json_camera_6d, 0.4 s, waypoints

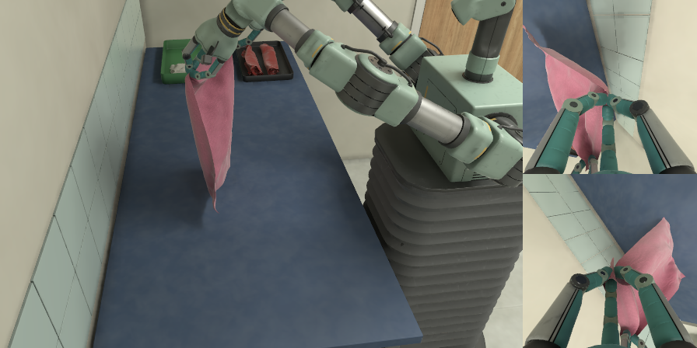R -85 -351 1205, -61 44 65, 23 89 -39, 2, tips 0 -4 148, 7 9 149, -9 8 147. L -162 -242 1058, -61 44 66, -76 -12 -63, 2, tips 0 1 146, 7 -8 146, -12 -11 147. Base. Camera 874, 0 -80 -61
{"right": {"position": [-0.085, -0.351, 1.205], "rotation": [0.755, 0.085, 0.651, 0.232, 0.893, -0.386], "gripper": 0.002, "thumb": [0.000, -0.004, 0.148], "index": [0.007, 0.009, 0.149], "middle": [-0.009, 0.008, 0.147]}, "left": {"position": [-0.162, -0.242, 1.058], "rotation": [0.199, 0.892, -0.407, -0.763, -0.119, -0.635], "gripper": 0.002, "thumb": [0.000, 0.001, 0.146], "index": [0.007, -0.008, 0.146], "middle": [-0.012, -0.011, 0.147]}, "base": [0.000, 0.000, 0.000]}

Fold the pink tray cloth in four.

{"right": {"position": [-0.078, -0.329, 1.219], "rotation": [0.767, 0.074, 0.637, 0.247, 0.883, -0.399], "gripper": 0.023, "thumb": [0.000, 0.019, 0.133], "index": [-0.021, -0.012, 0.126], "middle": [0.014, -0.008, 0.129]}, "left": {"position": [-0.155, -0.218, 1.071], "rotation": [0.211, 0.880, -0.425, -0.776, -0.114, -0.620], "gripper": 0.016, "thumb": [0.000, -0.018, 0.134], "index": [-0.015, 0.008, 0.129], "middle": [0.011, 0.007, 0.130]}, "base": [0.000, 0.000, 0.000]}
